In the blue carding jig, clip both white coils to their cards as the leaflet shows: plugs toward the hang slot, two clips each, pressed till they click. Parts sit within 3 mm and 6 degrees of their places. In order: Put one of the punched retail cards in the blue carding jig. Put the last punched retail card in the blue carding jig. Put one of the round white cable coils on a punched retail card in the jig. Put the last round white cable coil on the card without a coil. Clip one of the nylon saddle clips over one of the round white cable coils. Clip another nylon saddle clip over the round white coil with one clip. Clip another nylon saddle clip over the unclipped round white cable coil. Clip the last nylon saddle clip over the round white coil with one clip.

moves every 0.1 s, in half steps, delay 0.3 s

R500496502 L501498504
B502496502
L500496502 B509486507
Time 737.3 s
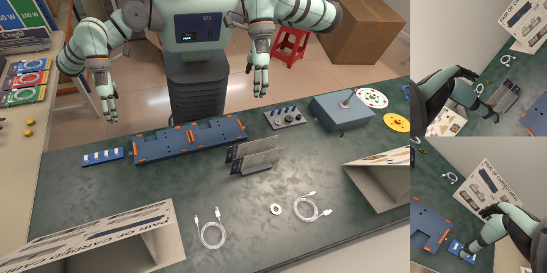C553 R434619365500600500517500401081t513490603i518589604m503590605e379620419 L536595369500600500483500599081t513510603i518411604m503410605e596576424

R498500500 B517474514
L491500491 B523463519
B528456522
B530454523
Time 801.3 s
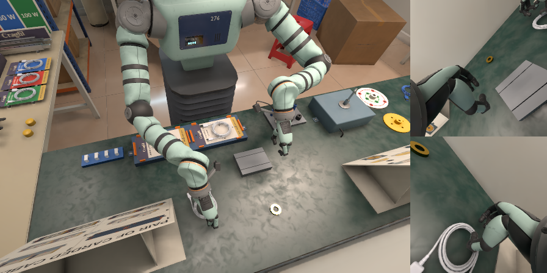C553 R508673299499600501539501408016t514519590i514559592m505536563e447634374 L567653352500600500471500596012t514478591i514443592m505463562e611622428

R498518502498500498500i501495500
R498520502i501495500
R498518502t500502500i500495500
R498514502t500502500i500495500
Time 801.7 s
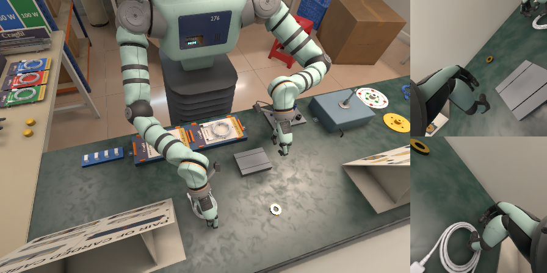C553 R508675299500600501539501408013t514521591i514557592m505536563e447635374 L567654352500600500471500596012t514478591i514443592m505463562e611622428

Rt500502500i501495500
R499502504t500503500i501495500
Rt500503500i500499500
Rt500500499i500499499m500500499
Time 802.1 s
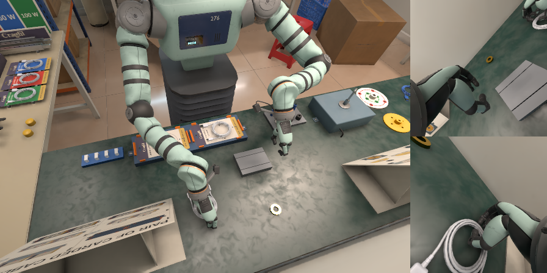C553 R508680299500600500539499408006t515525591i515551592m506536563e447635375 L567653352500600500471500596012t514478591i514443592m505463562e611622428

Rt500502498i500497498m500500498
Rt501505497i501494497m500500497
Rm500500497
Rt501506498i501494498m500500497
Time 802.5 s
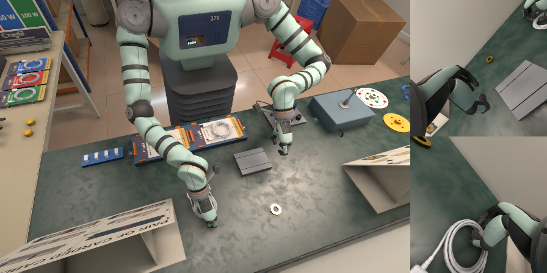C553 R508680299500600500539499408003t514527590i515549591m506536563e447636375 L567653352500600500471500596012t514478591i514443592m505463562e611622428

Rm500500497
hold
R498498502i501494498m500500497
R498488502t500506498
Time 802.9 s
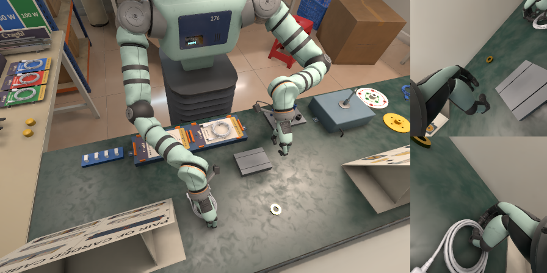C553 R508680299500600500539499408002t515527589i516547590m506537559e447636375 L567654352500600500471500596012t514478591i514443592m505463562e611622428

R498474502
R497456505500490502500t500507497i501493497m500500498
R497440509500478502500
R494434513502472502500
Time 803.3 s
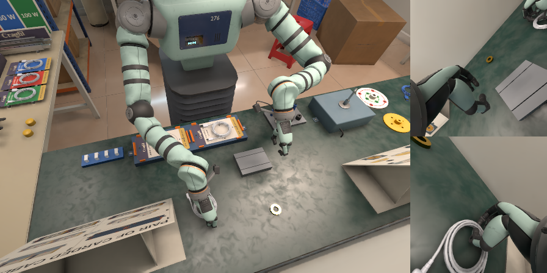C553 R508679299500600500539500408002t515527590i516547591m506537556e447636375 L567654352500600500471500596012t514478591i514443592m505463562e611622428

R491436518502468502500t502508497m500501499
R486446530502466502500e466486489
R481460545503464504500
R473476561503464504500
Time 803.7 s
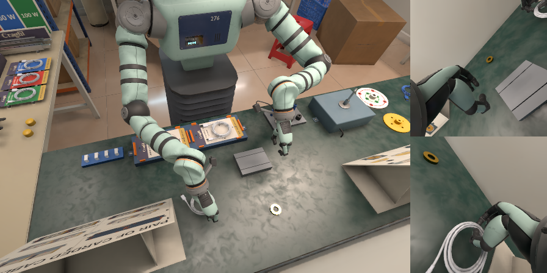C553 R507668301499600500551501414001t514527590i516546591m506537554e444633373 L567653352500600500471500596012t514478591i514443592m505463562e611622428

R468486570505466503500
R467492574505466503500
R467496576505464503500
R467496576505464503500
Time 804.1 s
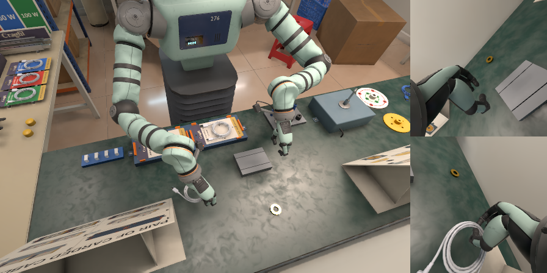C553 R503659310497600500572502431002t515527591i516546591m506538553e434633373 L567654352500600500471500596012t514478591i514443592m505463562e611622428

R467496574505466503500
R467496574505466503500
R467496574505464503500e457502523
R467496576505464503500
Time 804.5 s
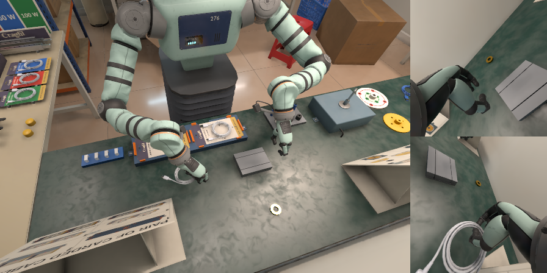C553 R496658326494600500588505452002t515527591i516546591m506538553e422635378 L567653352500600500471500596012t514478591i514443592m505463562e611622428

R467496576505466503500
R467498576505466503500
R469502574505464503500e463496524
R468508572505464503500e470502527
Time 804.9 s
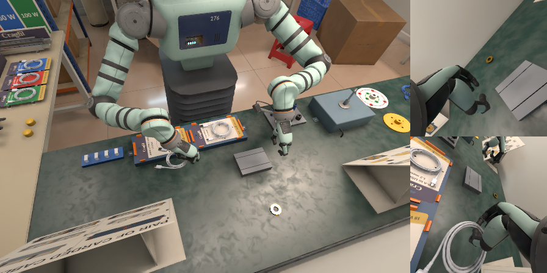C553 R488658343492600499597508477002t515527591i516546591m506538553e411636383 L567653352500600500471500596012t514478591i514443592m505463562e611622428

R470516569505466503500
R473524565503466504500
R476528556503470504500
R482524541502478502500
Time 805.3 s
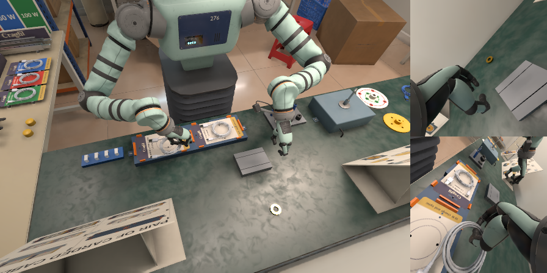C553 R481659358490599498599510504002t515527591i516546591m506538553e402635389 L567653352500600500471500596012t514478591i514443592m505463562e611622428

R490514526502486502500
R496506513502492502500
R499500504
hold
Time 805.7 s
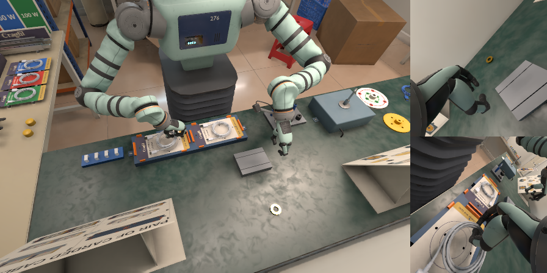C553 R476665370488599497596512525002t515527591i516546591m506538553e397636396 L567653352500600500471500596012t514478591i514443592m505463562e611622428

Rt501508496i501495498
hold
hold
hold
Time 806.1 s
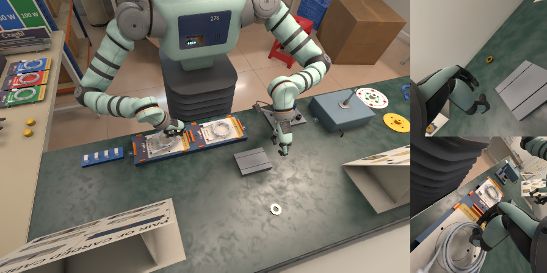C553 R475666372488599498595512529002t515527591i516546591m506538553e397636396 L567653351500600500471500596012t514478591i514443592m505463562e611622428

hold
hold
R500498502
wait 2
R502502502500508500500
R502506502498516500500e504516516
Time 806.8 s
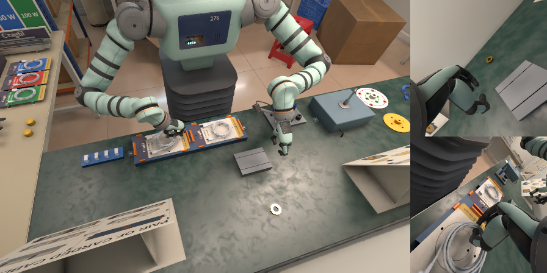C553 R475666372488599498595512529002t514527591i516546591m506538553e397636396 L567653352500600500471500596012t514478591i514443592m505463562e611622428

R503510504498518500500
R502512502498516500500
R502516502500510500500
R500518502500504502500
